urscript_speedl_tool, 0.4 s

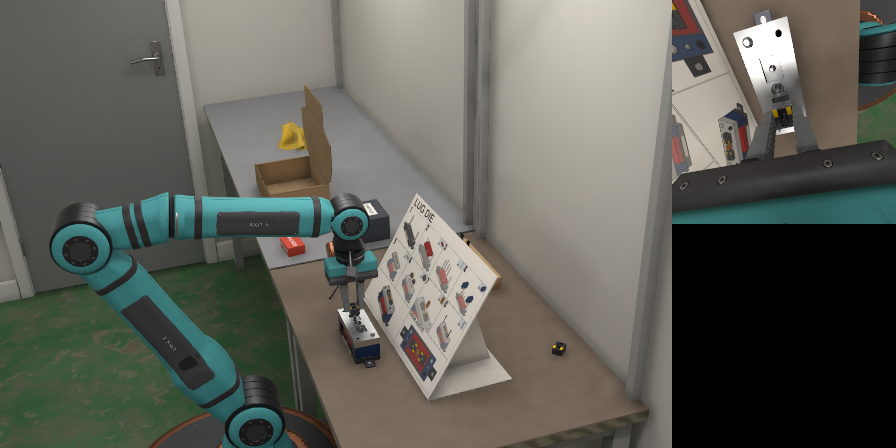R -27 1013 1568, 0 100 1, -97 0 -24, 22. Base. Camera 1108, -3 46 89, 100 6 0

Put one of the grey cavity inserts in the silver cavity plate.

speedl(in_tool([-0.001, 0.000, 0.003, 0.00, 0.01, 0.00]), a=5)
rq_move(255)
set_base([0.000, 0.000, 0.000])
